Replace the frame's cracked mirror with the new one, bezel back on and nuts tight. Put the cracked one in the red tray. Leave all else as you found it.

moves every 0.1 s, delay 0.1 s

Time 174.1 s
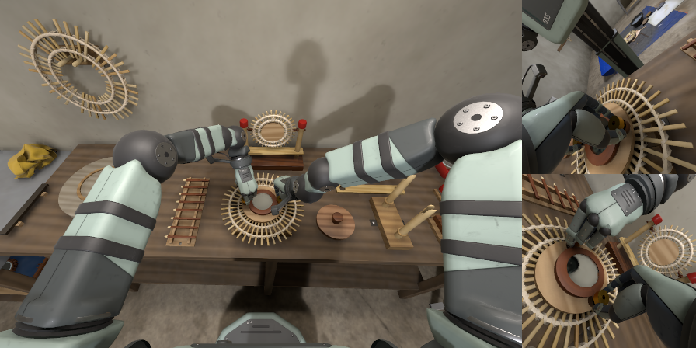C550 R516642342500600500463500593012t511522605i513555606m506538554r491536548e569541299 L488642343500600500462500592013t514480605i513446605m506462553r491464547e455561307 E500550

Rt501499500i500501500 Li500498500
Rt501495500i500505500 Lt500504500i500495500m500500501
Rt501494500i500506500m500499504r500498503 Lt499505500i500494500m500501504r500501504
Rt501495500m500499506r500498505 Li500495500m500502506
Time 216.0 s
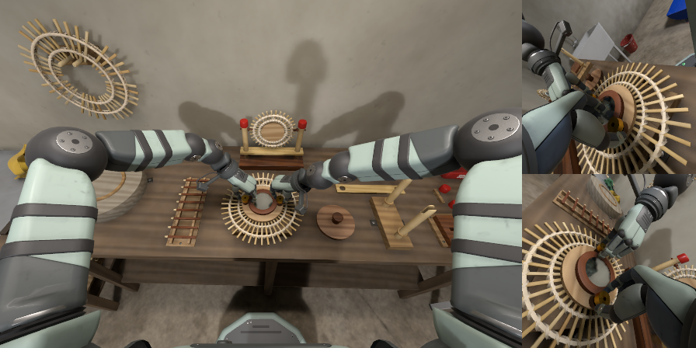C550 R516642342500600500418500558010t509522604i513553605m506538553r491536547e578545298 L488643343500600500403500525019t513483605i513438605m505464562r491466556e428557304 E500550

R500499499500499500500m500499500
R501500499500499500500t501499500i500501500
R501500499500498500500t501499500i500501500
Rt501496500i500504500
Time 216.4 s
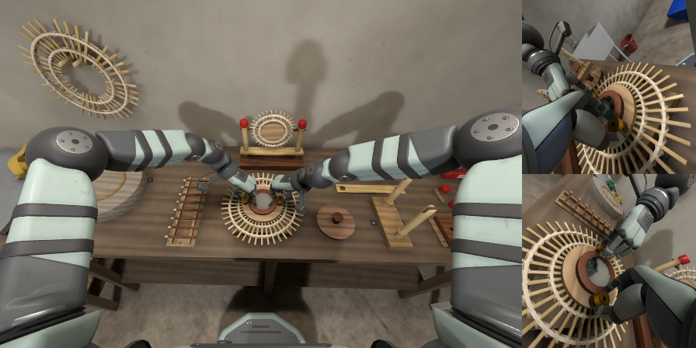C550 R516642342500600500417500556013t509521604i513555605m506537553r491536548e578545298 L488643343500600500403500525019t513483605i513438605m505464562r491466556e428557304 E500550

Rt501496500i499506500m500500504r500499503
Rt502497500i499507500m500500505r500498505
Rt503499500i500503500m500499506r500498505
R499498499i500501500m500500505r500499504 L500498499t500502500i500499500
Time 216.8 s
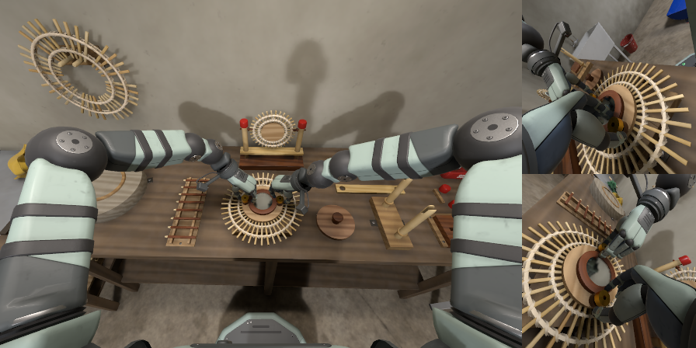C550 R516642342500600500417500555019t510517604i512561605m506537557r491534552e578545298 L488643343500600500403500525019t513483605i513438605m505464562r491466556e428557304 E500550

R499492499t501499500i500501500m500500504r500500503 L500491499
R500484498t501498500i500502500 L499482499
R504475497500501500500t500496500i500504500 L495473497500496500500t500503500i500496500
R510470496500502500500t500498500i500502500 L490469495500492500500t500501500i500498500
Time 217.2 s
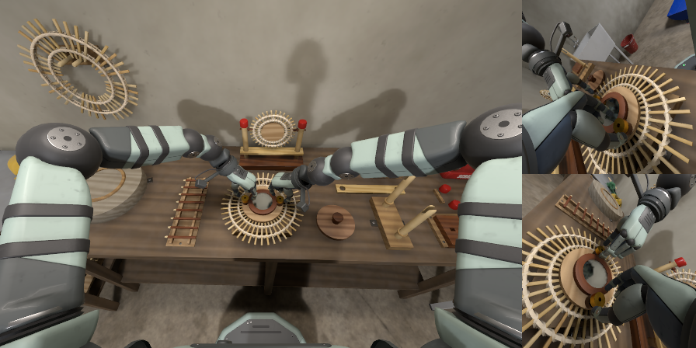C550 R516638341500600500417500555021t512516604i513563605m506536562r491534555e578543297 L488638343500600500403500525021t513484605i513437605m505464562r491466556e428554303 E500550

R522469493500505500500t500496500i500504500 L483473494500487500500t500504500i500496500
R534472490500507500500t500498500i500501500 L478480493500483500500t500501500i500499500
R541474489500508500500t500495500i500504500 L475484493500481500500t500504500i500497500
R542475489500508500500t500499500i500501500e533490468 L475485494500481500500t500501500i500499500
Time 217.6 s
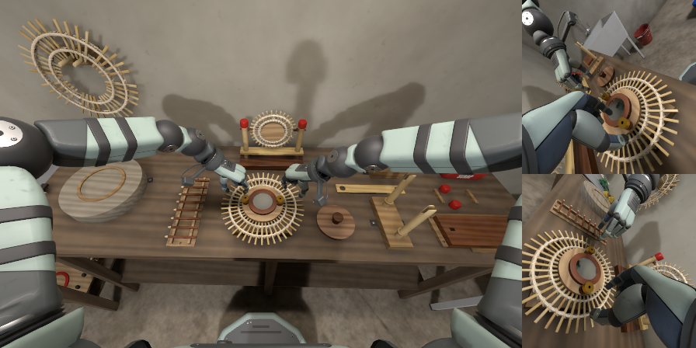C550 R527626339500600500421500562026t512512604i513566605m506536562r491534555e586534288 L480628341500600500400500504026t512487605i513434605m505464562r491466556e418547297 E500550

R539476489500507500500t500496500i500504500 L475486493500481501500t500504500i500497500
R535479490500507500500t500499500i500501500 L476485493500482501500t500501500i500499500
R526484493500505499500t500496500i500504500 L475485493500482500500t500503500i500497500
R517489495499503499500 L474485493500481500500t500501500i500499500e475499477
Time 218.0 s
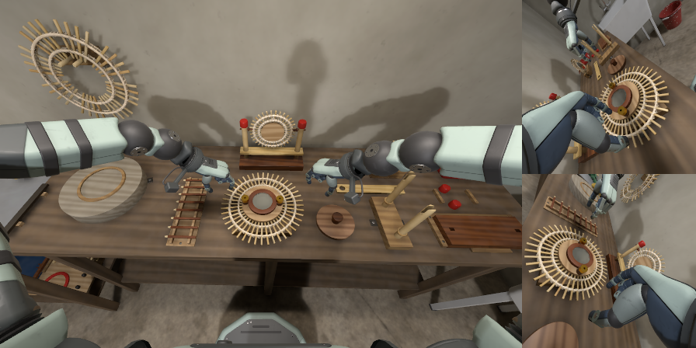C550 R543617335500600500428499570030t512510604i512569605m506536562r491534555e599531274 L470621339500600500403500477030t512490605i513432605m505464562r491466556e405543288 E500550

R508495497499502500500 L476486493500482500500t500503500i500497500
R502498499500501500500 L478487494500484500500t501501500i500499500
Rt501499500 L484490496500488501500t501503500i500498500
L490493497500492501500t500502500
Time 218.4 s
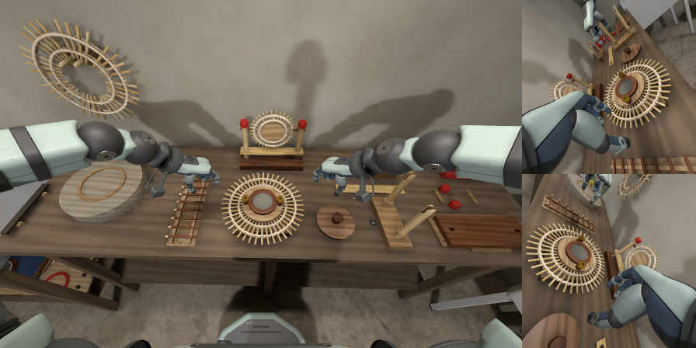C550 R546615335500600500430500571034t512507604i512572605m506536562r491534555e602530270 L460616337500600500412500452033t513492605i513429605m505464562r491466556e395542277 E500550

L495497497500496500500
Li500499500
L500499499
hold
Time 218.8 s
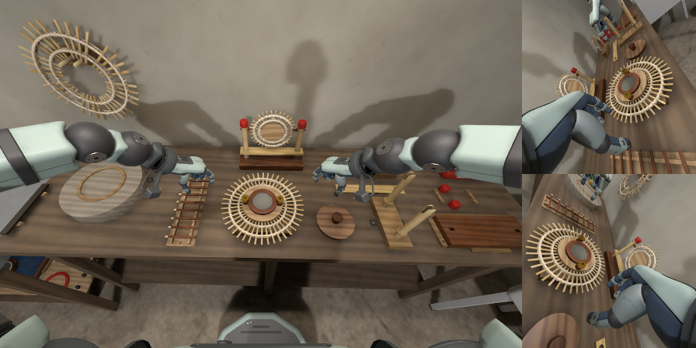C550 R546615335500600500430500571035t513507604i512572605m506536562r491534555e601530270 L458615336500600500414500449035t513493605i513428605m505464562r491466556e394542275 E500550

hold
hold
hold
hold
